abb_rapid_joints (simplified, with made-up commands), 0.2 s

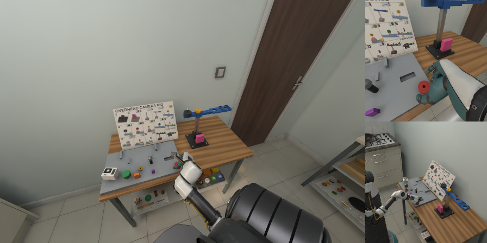R joints -16 12 118 -20 -61 91, 406 -334 76, 54 21 -82, 37 -93 1, 45, tips 15 5 124, 15 88 125, 6 44 74, -10 40 66, -21 39 59. Torso joints 356. Base. Head -41 36. Camera 71 -61 710, 59 -53 -61, -66 -75 2
MoveAbsJ [-15.6,12.3,118.5,-19.6,-61.3,91.3], v10, fine, tool0;
g_MoveTo 45.4;
Set_thumb [15.5,5.4,124.0];
Set_index [15.1,87.9,125.5];
Set_middle [6.4,43.8,74.4];
Set_ring [-9.8,40.3,66.1];
Set_little [-21.5,39.4,59.2];
Set_torso [355.5];
Set_base [0.0,0.0,0.0];
Set_head [-41.1,36.0];

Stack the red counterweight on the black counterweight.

MoveAbsJ [-15.6,12.5,117.6,-19.1,-60.6,91.4], v40, fine, tool0;
g_MoveTo 45.5;
Set_thumb [15.3,4.9,124.2];
Set_index [15.3,88.4,125.5];
Set_middle [6.4,43.8,74.5];
Set_ring [-9.8,40.3,65.5];
Set_little [-21.0,39.2,59.3];
Set_head [-41.0,36.1];
